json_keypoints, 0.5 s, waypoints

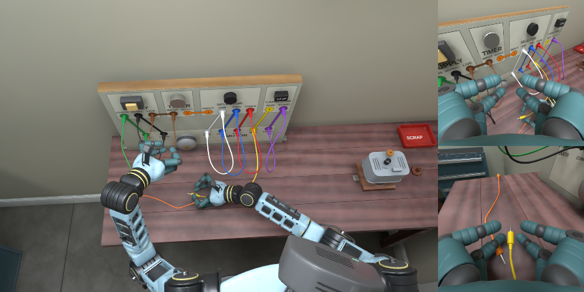R 445 233 834, 24 88 -42, 96 -27 0, 25, tips 19 -21 109, 19 21 110, -19 17 131, -19 -17 131. L 471 286 1140, 78 -45 -43, -50 -86 0, 25, tips 19 20 109, 19 -21 109, -19 -17 131, -19 17 131. Base. Camera 29 167 1996, 46 -3 -89, -6 -100 0
{"right": {"points": [415.7, 128.4, 883.6, 423.1, 239.5, 833.6, 466.4, 227.5, 833.5], "thumb": [18.6, -20.6, 109.2], "index": [18.6, 20.5, 109.5], "middle": [-18.6, 17.0, 131.2], "ring": [-18.6, -17.0, 131.0]}, "left": {"points": [377.2, 340.8, 1190.6, 459.7, 266.8, 1139.4, 482.5, 305.9, 1139.6], "thumb": [18.6, 20.4, 109.4], "index": [18.6, -21.1, 109.4], "middle": [-18.6, -17.2, 131.2], "ring": [-18.6, 17.1, 131.0]}, "base": [0.0, 0.0, 0.000]}

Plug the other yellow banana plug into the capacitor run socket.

{"right": {"points": [414.4, 128.3, 878.1, 421.6, 239.4, 827.9, 465.2, 227.3, 827.8], "thumb": [18.6, -21.0, 108.9], "index": [18.6, 20.5, 109.7], "middle": [-18.6, 17.5, 130.9], "ring": [-18.6, -19.5, 132.6]}, "left": {"points": [376.9, 340.8, 1190.7, 459.5, 266.7, 1139.6, 482.2, 305.8, 1139.8], "thumb": [18.6, 19.9, 108.8], "index": [18.6, -21.3, 109.5], "ring": [-18.6, 17.1, 131.1]}, "base": [0.1, 0.0, 0.000]}
